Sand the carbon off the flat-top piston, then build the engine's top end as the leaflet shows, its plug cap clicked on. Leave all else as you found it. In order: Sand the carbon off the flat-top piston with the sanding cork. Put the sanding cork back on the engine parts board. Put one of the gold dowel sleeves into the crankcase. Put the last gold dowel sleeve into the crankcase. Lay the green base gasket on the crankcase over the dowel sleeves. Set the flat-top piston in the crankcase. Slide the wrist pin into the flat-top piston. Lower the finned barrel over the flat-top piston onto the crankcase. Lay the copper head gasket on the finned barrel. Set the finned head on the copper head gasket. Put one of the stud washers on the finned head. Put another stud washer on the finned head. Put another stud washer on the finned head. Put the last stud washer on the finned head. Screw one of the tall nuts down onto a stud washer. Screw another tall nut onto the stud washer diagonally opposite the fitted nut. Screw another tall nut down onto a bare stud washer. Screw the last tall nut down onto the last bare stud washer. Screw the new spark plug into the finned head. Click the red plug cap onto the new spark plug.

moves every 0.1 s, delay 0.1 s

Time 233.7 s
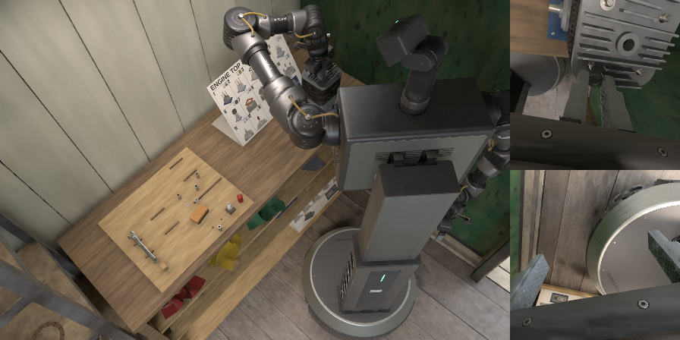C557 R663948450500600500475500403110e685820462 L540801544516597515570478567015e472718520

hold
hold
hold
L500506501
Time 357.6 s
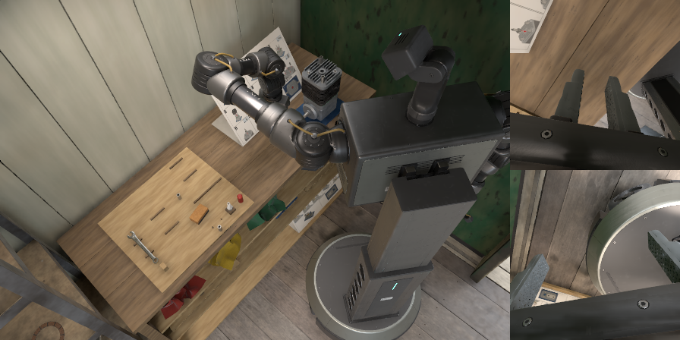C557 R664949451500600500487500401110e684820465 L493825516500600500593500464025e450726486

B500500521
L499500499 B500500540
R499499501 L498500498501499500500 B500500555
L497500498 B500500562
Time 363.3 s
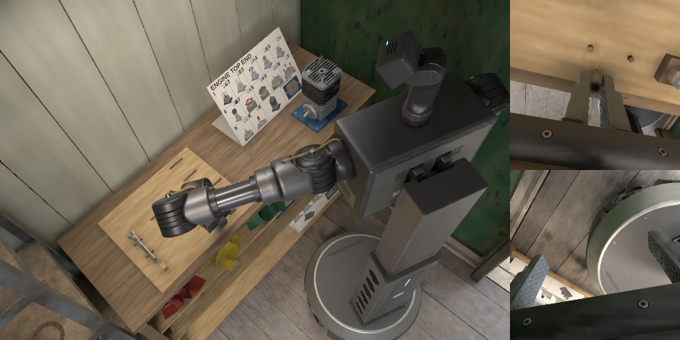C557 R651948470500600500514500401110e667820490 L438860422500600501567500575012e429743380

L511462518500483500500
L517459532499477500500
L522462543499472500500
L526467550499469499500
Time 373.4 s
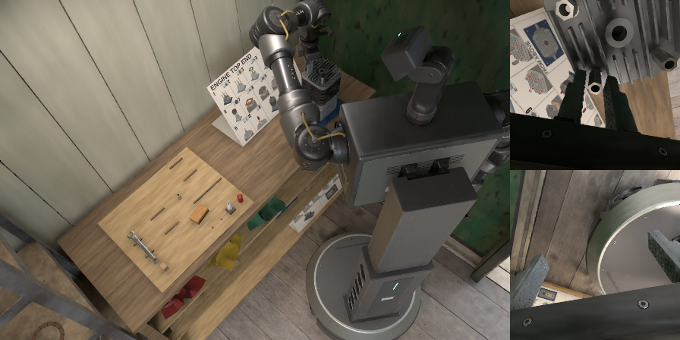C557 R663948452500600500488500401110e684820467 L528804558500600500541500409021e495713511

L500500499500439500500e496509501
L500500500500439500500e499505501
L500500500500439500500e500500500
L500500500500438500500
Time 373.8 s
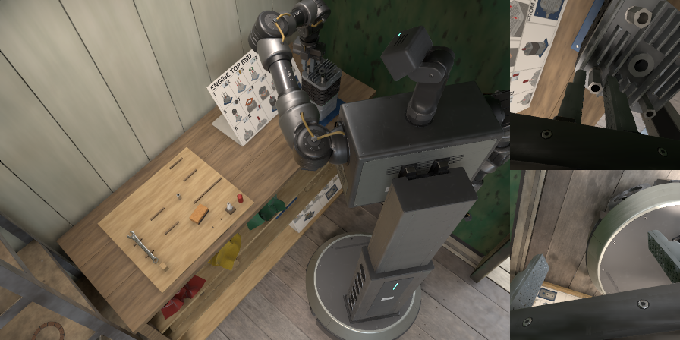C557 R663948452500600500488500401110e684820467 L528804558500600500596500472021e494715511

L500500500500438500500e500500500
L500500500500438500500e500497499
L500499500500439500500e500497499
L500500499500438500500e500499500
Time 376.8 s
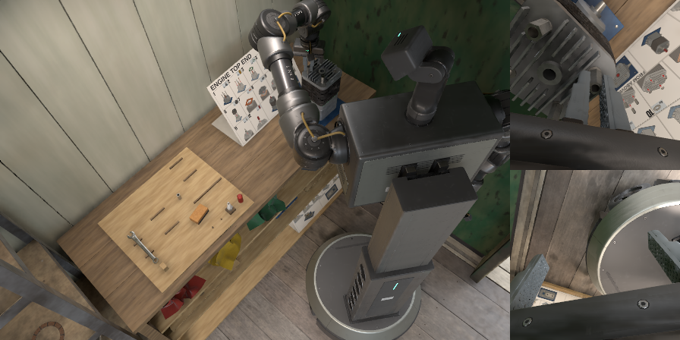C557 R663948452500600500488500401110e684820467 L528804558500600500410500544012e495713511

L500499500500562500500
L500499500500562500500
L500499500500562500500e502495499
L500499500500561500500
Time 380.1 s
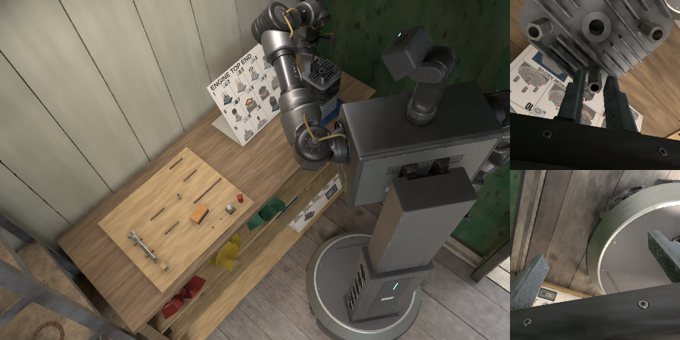C557 R663948452500600500488500401110e683820467 L528804558500600500498500400021e496710510

L499500500500438500500
L500500499500439500500
L500500499500438500500
L500500500500439500500e496506500
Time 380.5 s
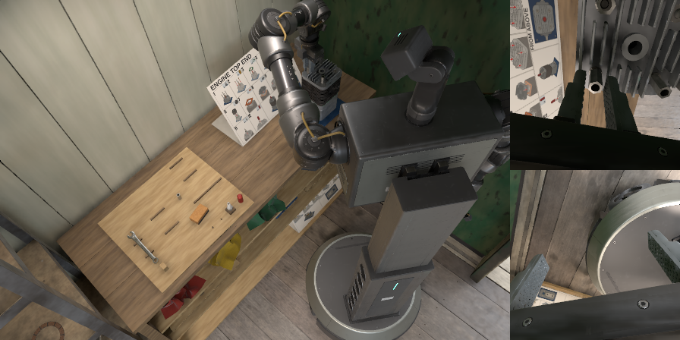C557 R663948452500600500488500401110e683820467 L528804558500600500576500435021e494715511

L500500500500439500500e501499500
L500499500500439500500
L500500500500438500500e500500500
L500500500500439500500e500500500
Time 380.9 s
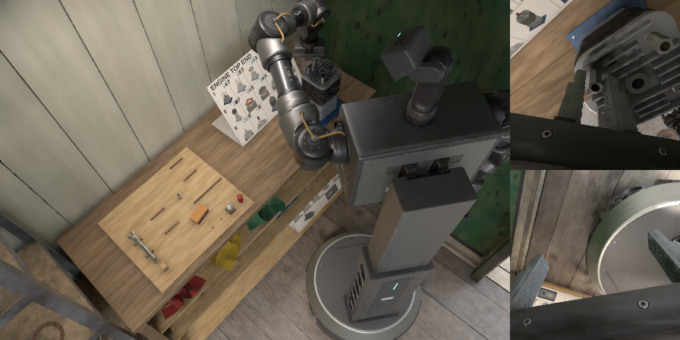C557 R663949452500600500488500401110e684820467 L528804558500600500599500516021e493716511

L500499500500439500500e501498500
L500500500500438500500e501499500
L500500500500438500500e501499500
L500500499500438500500e501499500
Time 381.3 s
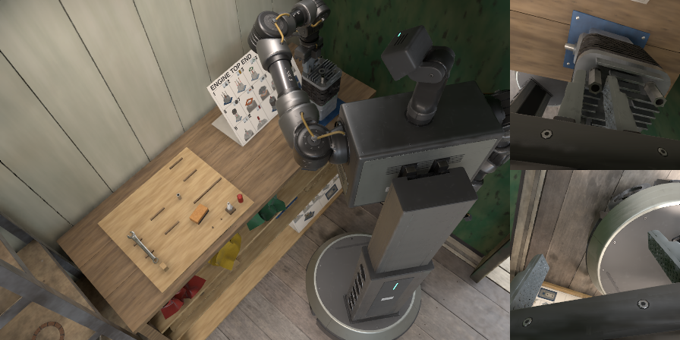C557 R663948452500600500488500401110e684820467 L528804558500600500551500586021e493716511

L500500499500439500500e500499500
L500500500500438500500e500500500
L500500500500438500500e501499500
L500500500500438500500
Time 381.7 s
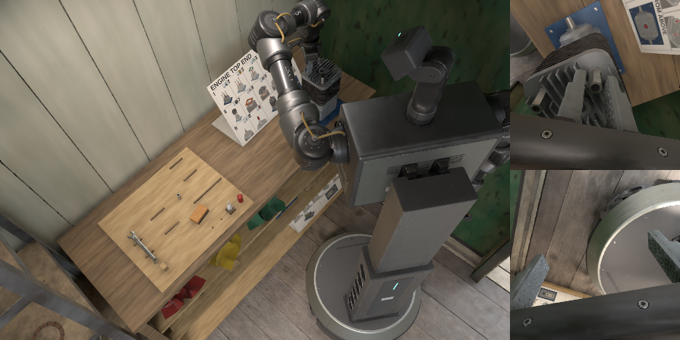C557 R663948452500600500488500401110e683820467 L528804558500600500467500595021e494715511

L500499500500438500500e500500500
L500500500500439499500e500500500
L500499500500439499500e500499500
L499500499500443500500
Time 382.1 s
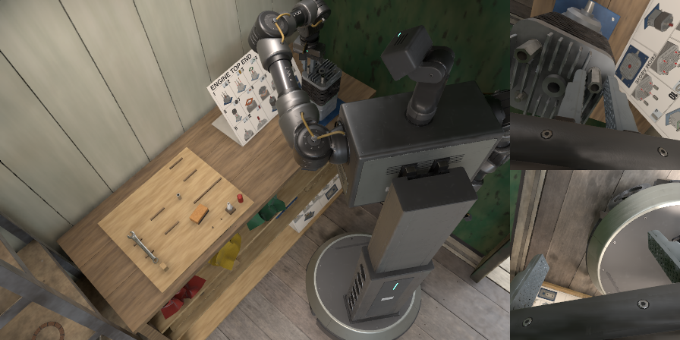C557 R663949452500600500488500401110e684820467 L528804558500600500407500536021e493716511

L499500500500462500500
hold
hold
L501500500500500500500
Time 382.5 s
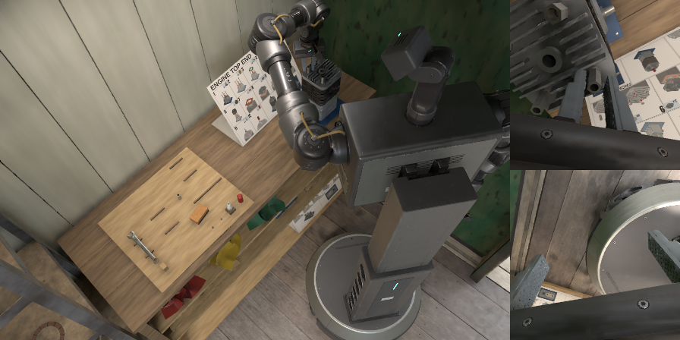C557 R663948452500600500488500401110e684820467 L528804558500600500400500492021e493718511

hold
hold
L500500499500500500488
hold
hold
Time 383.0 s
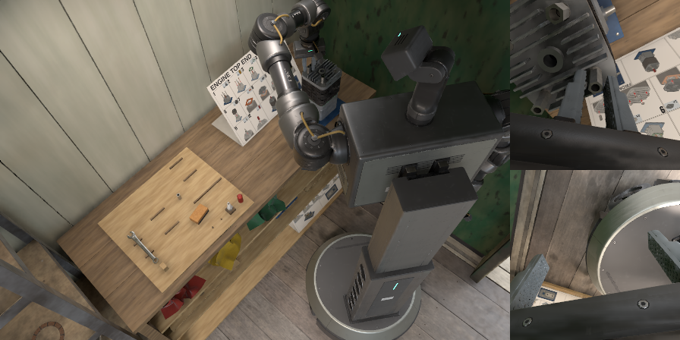C557 R663948452500600500488500401110e684820467 L528804558500600500400500492021e493718511

hold
hold
hold
L500500500500513500497e502493499
L500500500500537500497
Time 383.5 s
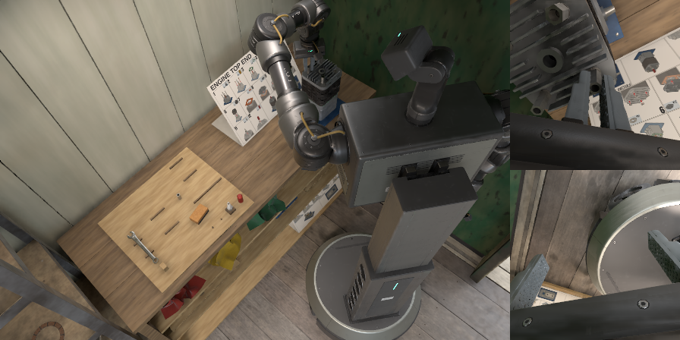C557 R663948452500600500488500401110e684820467 L528804558500600500400500493012e493717511

L500500500500555500497
L500500500500561500497
L500500500500562500497e507485498
L500500500500562500500
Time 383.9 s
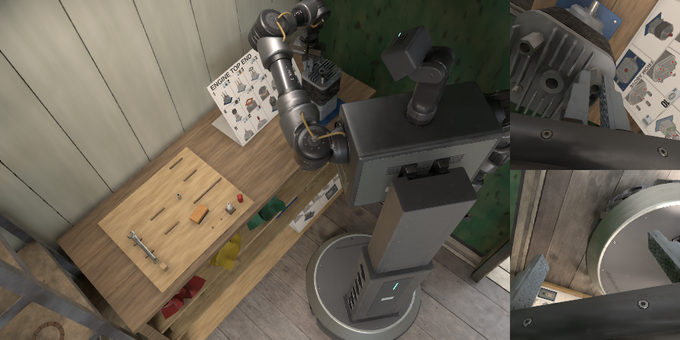C557 R663948452500600500488500401110e683820467 L528804558500600500422500562012e495712510

L500500500500562500500
L500500500500562500500e504494499
L500500500500561500500e501499500
L500500500500561500500e500500500
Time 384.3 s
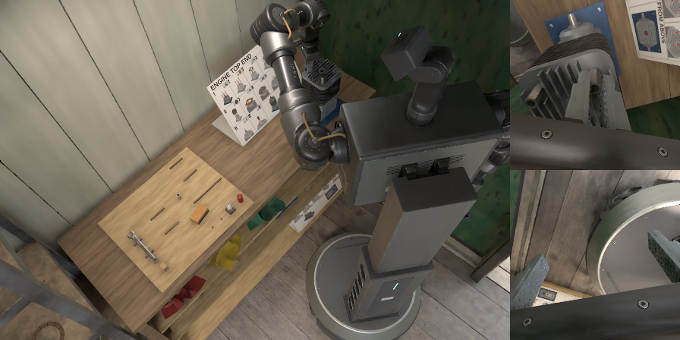C557 R663949452500600500488500401110e683820467 L528804558500600500498500600012e497709510

L500500500500562500500e500500500
L500500500500562500500e499502500
L500500500501561500500e499501500
L500500499501562500500e498499499
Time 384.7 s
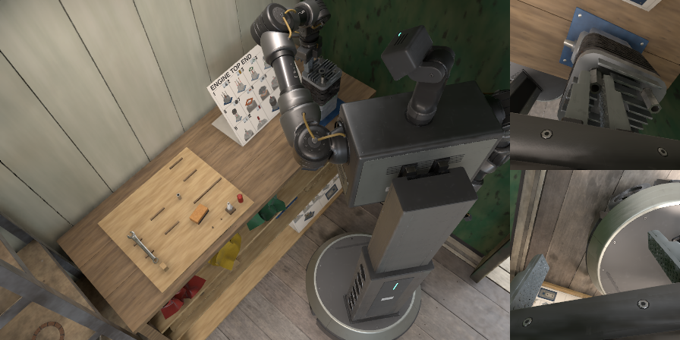C557 R663949452500600500488500401110e684820467 L528804558500600500575500566012e497709510

L500500499500562500500e499501500
L500500499500562500500
L500500499500561500500e501498500
L500500499500562500500e499501500
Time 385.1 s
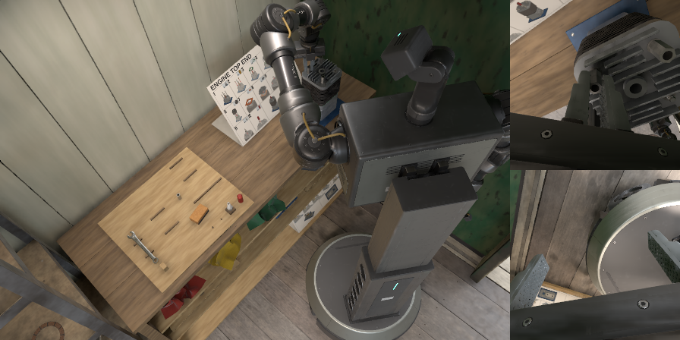C557 R663948452500600500488500401110e683820467 L528804558500600500599500484012e497708510

L500500499500562500500e498502500
L500500499500561500500e500500500
L500500499500561500500e500500500
L500500500500562500500e499501500
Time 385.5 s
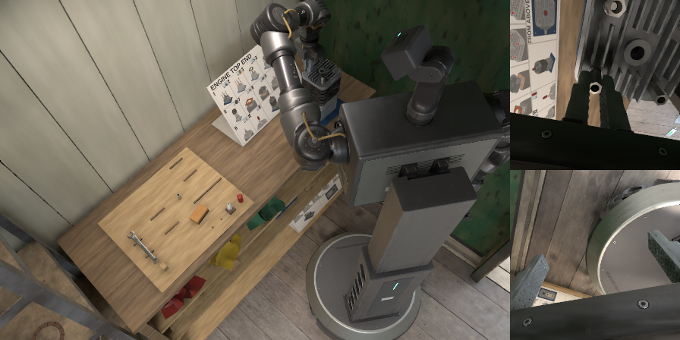C557 R663948452500600500488500401110e683820467 L528804558500600500561500421012e497709510

L500500500500562500500e499501500
L500500500500562500500e498500499
L500500500500548500500
L500500500500526500500
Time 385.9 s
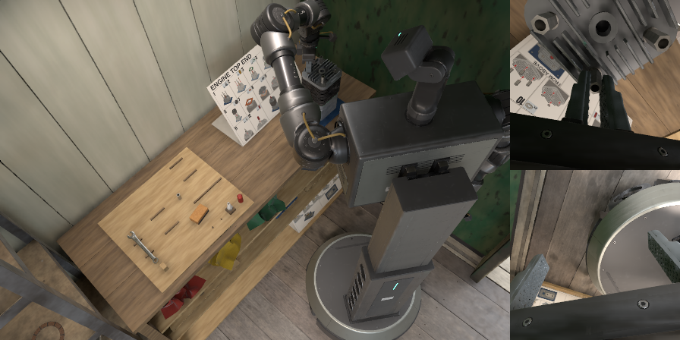C557 R663948452500600500488500401110e683820467 L528804558500600500469500405012e497709510

hold
hold
hold
L500500500500500500510
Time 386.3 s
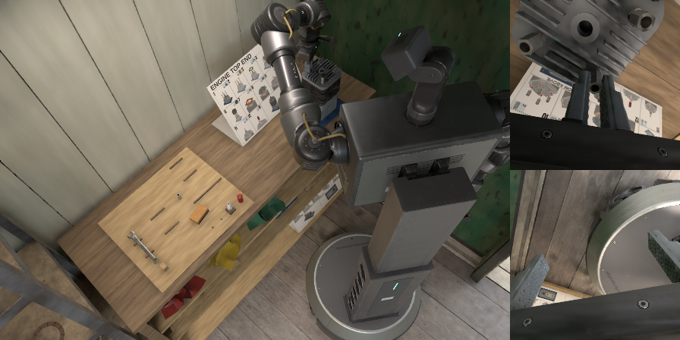C557 R663948452500600500488500401110e684820467 L528804558500600500457500410012e497708510

L500500500500500500509
hold
hold
L500499500500487500500
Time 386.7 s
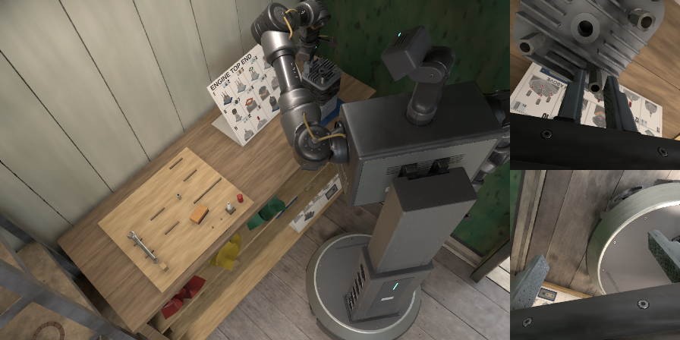C557 R663948452500600500488500401110e684820467 L528804558500600500457500410021e497708510

L500499500500464500500
L499500500500445500500
L499500500500439500500
L499501499500439500500
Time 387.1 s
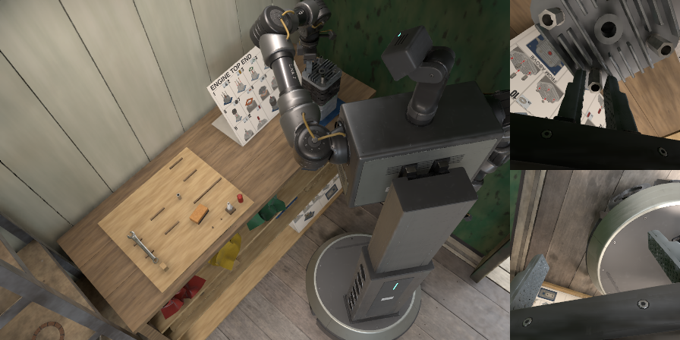C557 R663948452500600500488500401110e684820467 L528804558500600500510500400021e496711510

L500500500500439500500
L500500500500438500500e497508501
L500500500500438500500e500500500
L500500500500438500500e501498500
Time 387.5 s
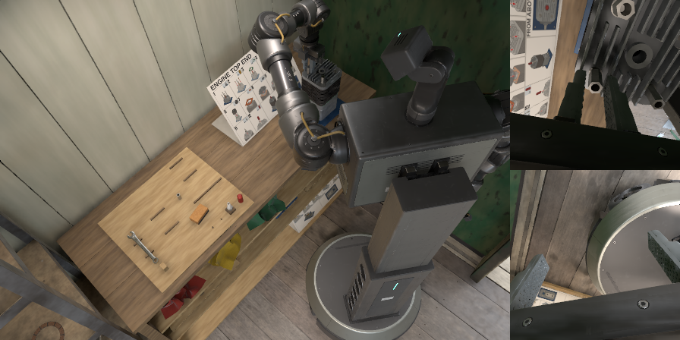C557 R663948452500600500488500401110e684820467 L528804558500600500588500453021e493716511

L500499500500439500500e499498499
L500500499500438500500e499502500
L500500499500439500500e500500500
L500500500500438500500e500500500
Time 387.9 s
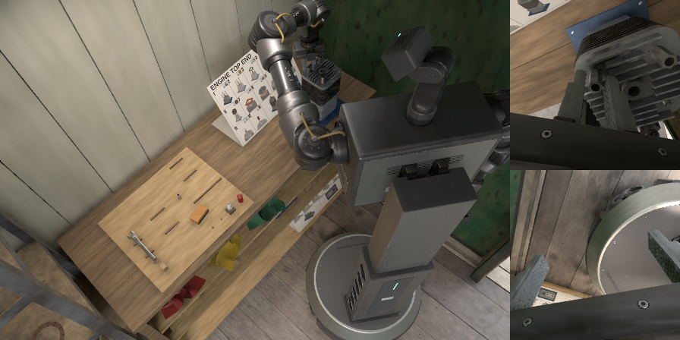C557 R663948452500600500488500401110e684820467 L528804558500600500593500537021e493716511

L500499500500439500500e501498500
L500500500500438500500e500500500
L500500500500438500500e501502501
L500500500500437500500e501502501
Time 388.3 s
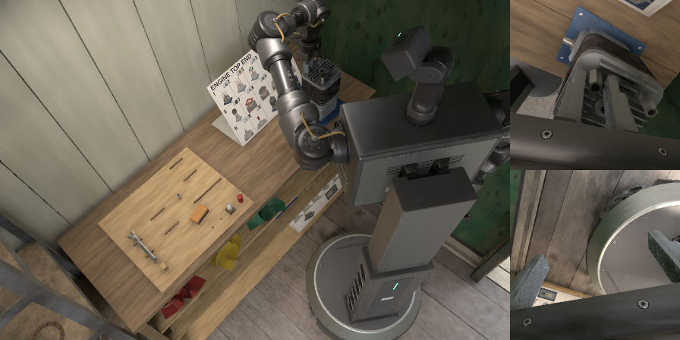C557 R663948452500600500488500401110e684820467 L528804558500600500542500591021e493715511

L500500500499438500500e501500500
L500500500500438500500e501499500
L500499500500438500500e499498499
L500499499500439500500e499501500
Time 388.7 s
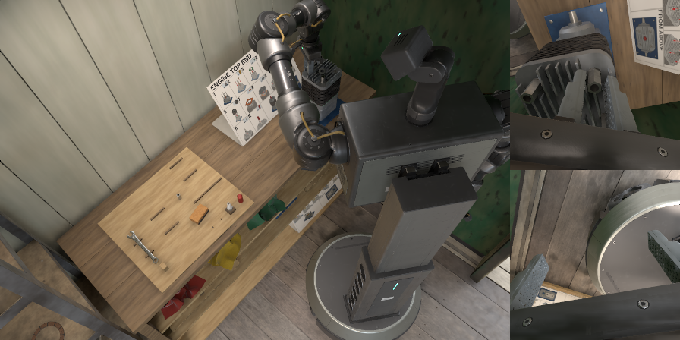C557 R663948452500600500488500401110e684820467 L528804558500600500448500585021e494716511

L500500499500438500500e501499500
L500501500500439500500e500501500
L500500500500439500500e500500500
L500500500500451499500
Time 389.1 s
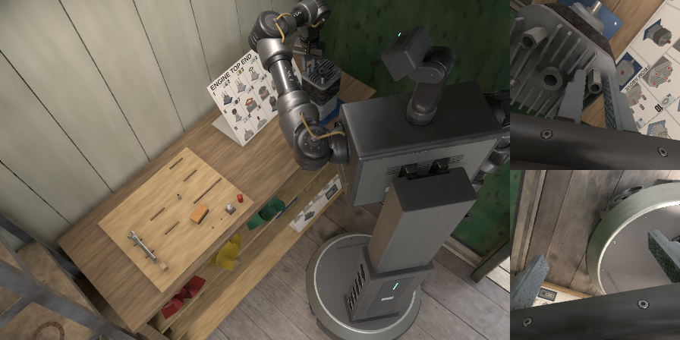C557 R663948452500600500488500401110e684820467 L528804558500600500401500515021e494716511

L500500500500474500500
hold
hold
hold
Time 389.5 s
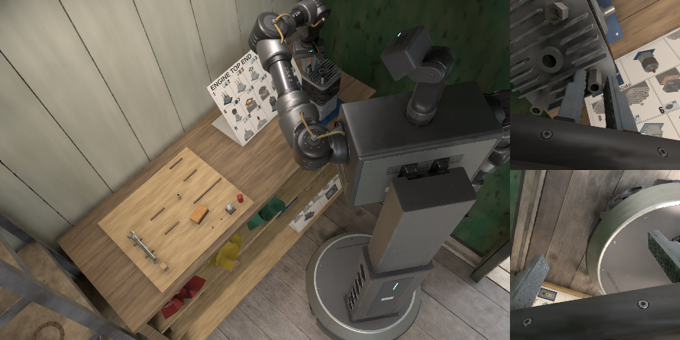C557 R663948452500600500488500401110e683820467 L528804558500600500400500492021e493717511

L500499500500501500488
hold
hold
hold
L500500499500513500500
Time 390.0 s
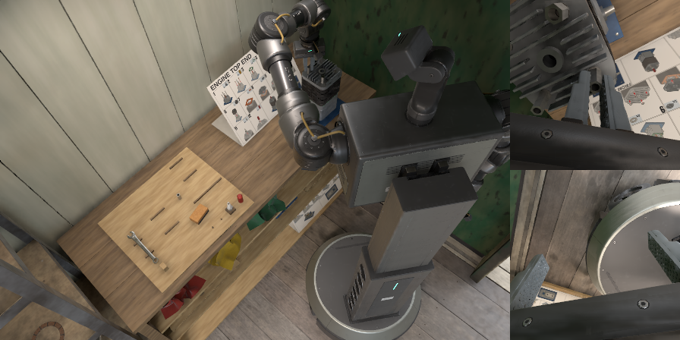C557 R663948452500600500488500401110e683820467 L528804558500600500400500492012e493717511

L500500499500536500497e502490498
L500500500500554500497
L500500500500561500497
L500500500500561500500e507486498
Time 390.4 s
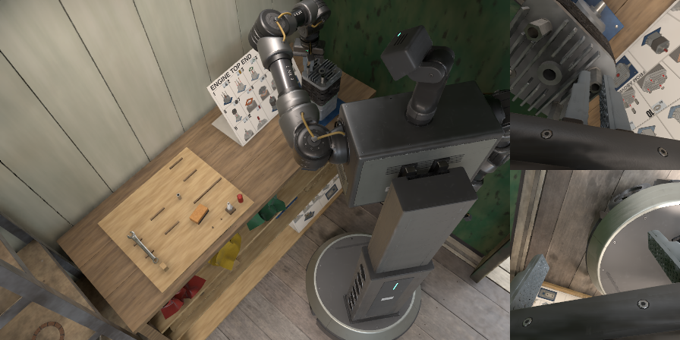C557 R663948452500600500488500401110e684820467 L528804558500600500410500544012e495713511

L500500500500562500497
L500500500500562500497e505492499
L500500500500561500497e501499500
L500500500500561500497
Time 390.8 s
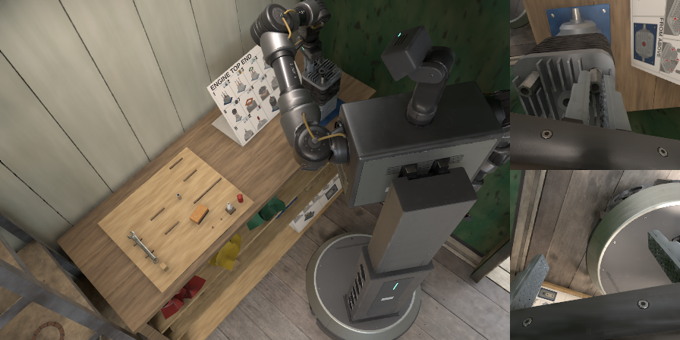C557 R663948452500600500488500401110e684820467 L528804558500600500476500597012e497709510

L500500500500562500497e500498499
L500500500500561500500e498500499
L500500500500562500497e498502500
L500500500500562500497e499501500
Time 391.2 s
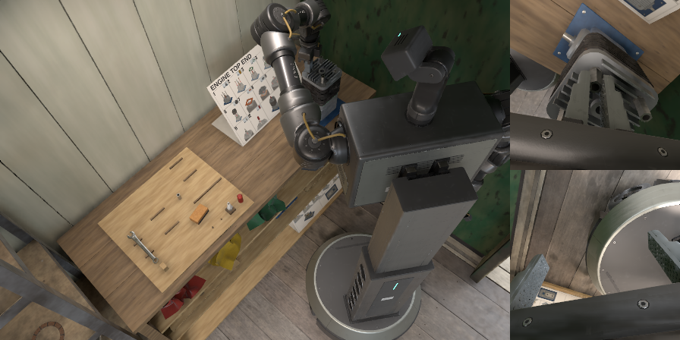C557 R663949452500600500488500401110e684820467 L528804558500600500550500587012e497709510

L500500500500562500497e498500499
L500500500500562500497e499499499
L500500500500562500497e499501500
L500500500500561500497e498502500
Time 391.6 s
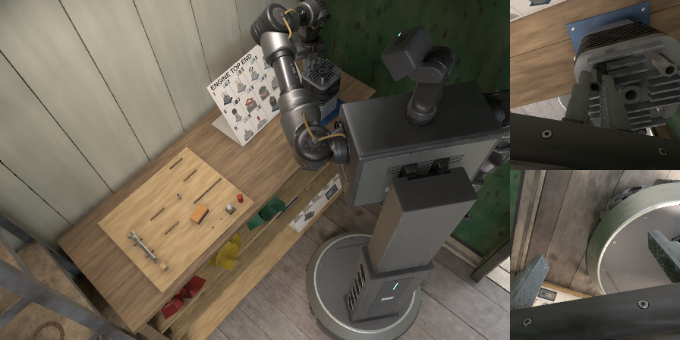C557 R663948452500600500488500401110e684820467 L528804558500600500599500517012e497709510

L500500500500562499500
L500500500500562499500e500498499
L500500500500562500500e499501500
L500500500500562500500e499501500
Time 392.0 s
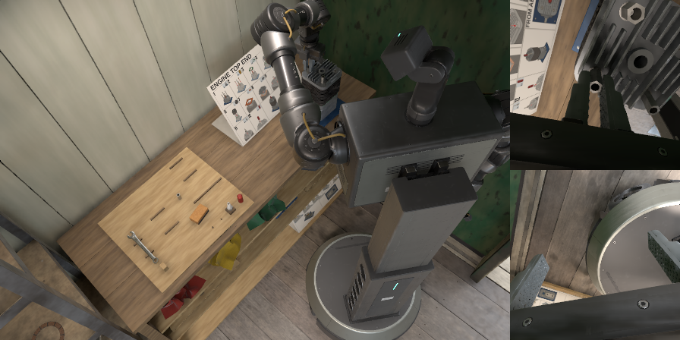C557 R663949452500600500488500401110e684820467 L528804558500600500569500428012e497709510

L500500500500562500500e499500500
L500500500500561500500e499501500
L500500500500561499500
L500500500500549499500
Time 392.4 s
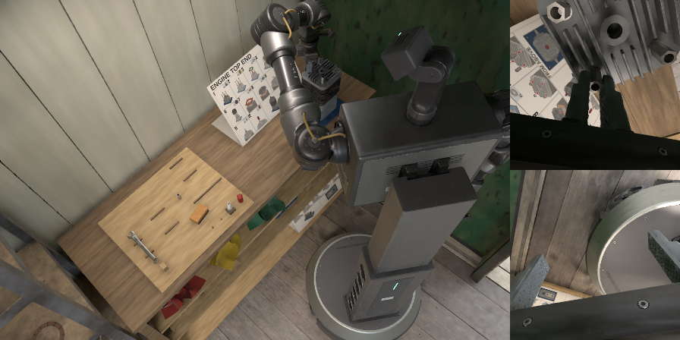C557 R663948452500600500488500401110e683820467 L528804558500600500490500401012e497708510

L500500500500526500500
L500500500500508500500
hold
hold
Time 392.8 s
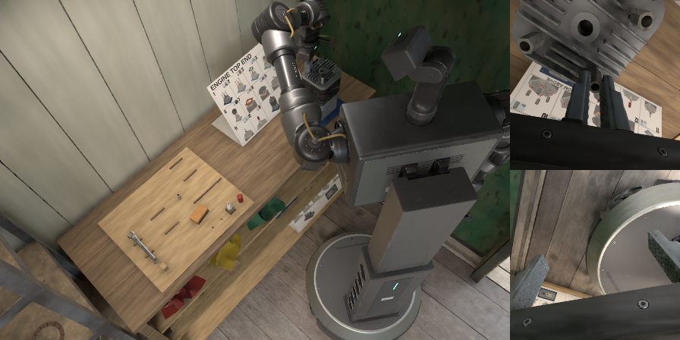C557 R663948452500600500488500401110e683820467 L528804558500600500457500410012e498707510

L500500500500499500510
L500500500500499500509
L500500500500500500500
hold
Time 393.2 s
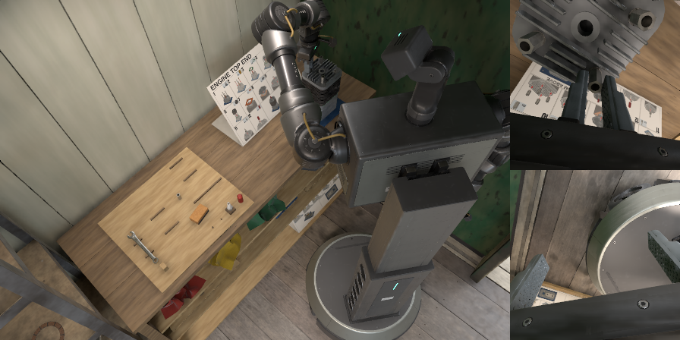C557 R663948452500600500488500401110e683820467 L528804558500600500457500410021e498707510

L500500499500496500500
L500500499500476500500
L500500500500454500500
L500500500500441500500
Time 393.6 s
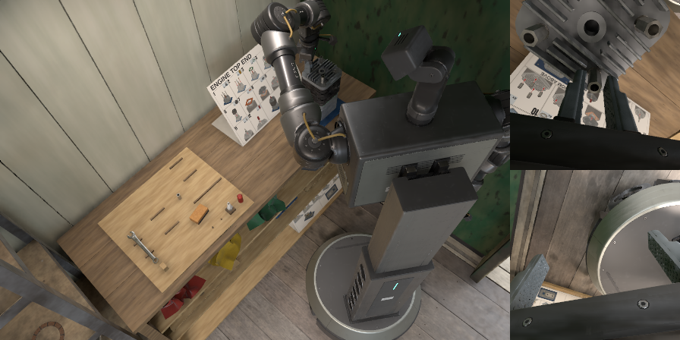C557 R663948452500600500488500401110e683820467 L528804558500600500478500403021e497708510

L500500500500438500500
L500500500500439500500
L500500500500439500500
L500500500500438500500e497508501
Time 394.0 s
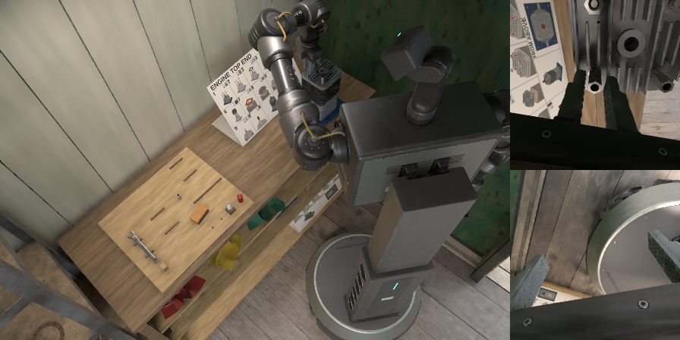C557 R663948452500600500488500401110e683820467 L528804558500600500568500426021e494715511

L499500500500438500500
L500499500500439500500e500500500
L500500499499438500500e501499500
L501499500500439500500e502498500
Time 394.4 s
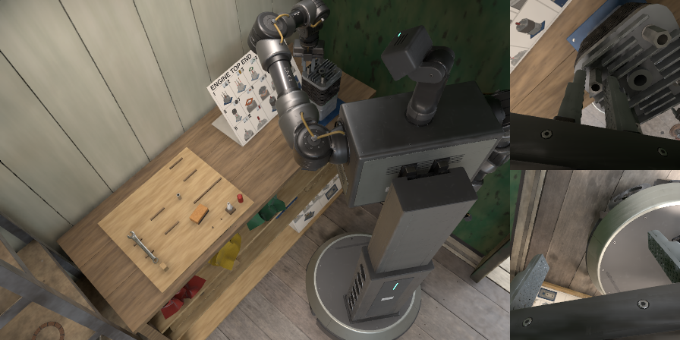C557 R663948452500600500488500401110e684820467 L528804558500600500600500505021e493716511

L500500500500438500500e501498500
L500500500500439500500e501499500
L499500500499438500500e501499500
L500500500500439500500e501499500
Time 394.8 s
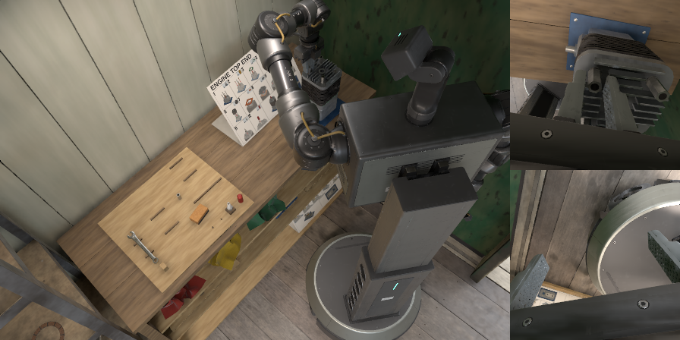C557 R663949452500600500488500401110e684820467 L528805558500600500561500580021e493716511

L500499500500438500500e500500500
L500500499500439500500e500500500
L500500499500438500500
L500500500500438500500e500500500
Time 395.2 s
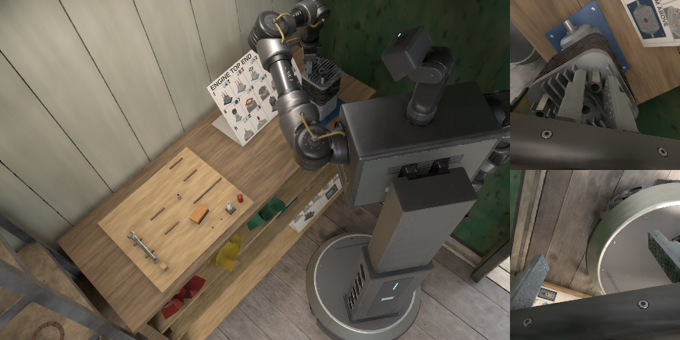C557 R663948452500600500488500401110e684820467 L528804558500600500478500598021e493716511

L499501500499438500500e502498500
L500499500500438500500e501498500
L500499500500439500500e500500500
L500500500500437500500e499502500
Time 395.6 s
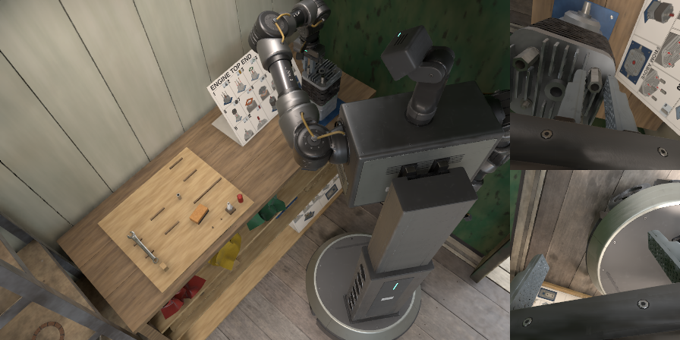C557 R663948452500600500488500401110e683820467 L528804558500600500411500546021e494716511

L500500500500442500500
L500500499500462500500
L500500500500485500500
L500500500
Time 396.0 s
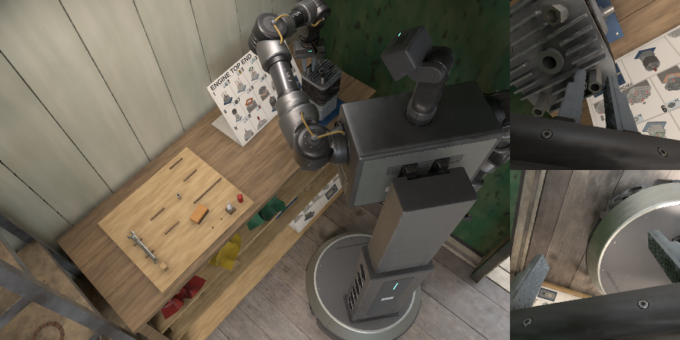C557 R663948452500600500488500401110e684820467 L528804558500600500400500492021e493718511

hold
hold
L500500500500500499479
hold
hold
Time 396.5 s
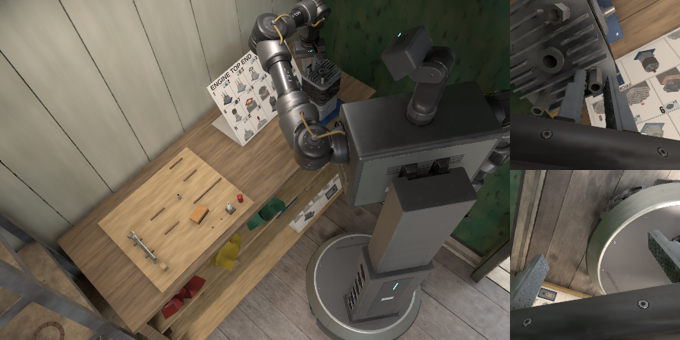C557 R663948452500600500488500401110e684820467 L528804558500600500400500492020e493718511

hold
hold
hold
L500500500500513500500
L500500500500537500500
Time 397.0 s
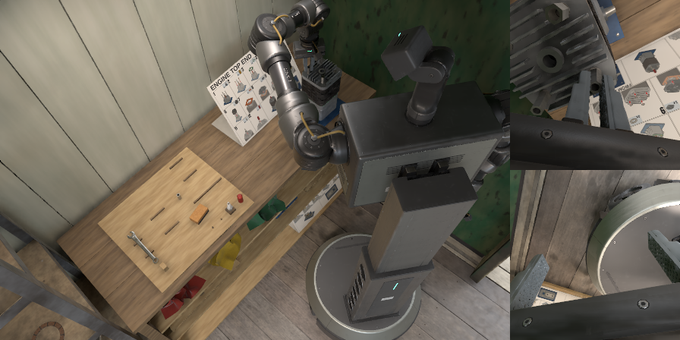C557 R663948452500600500488500401110e684820467 L528804558500600500400500493012e493718511

L500500500500554500500e505486498
L500500500500561500500
L500500500500562500500
L500500500500562500500
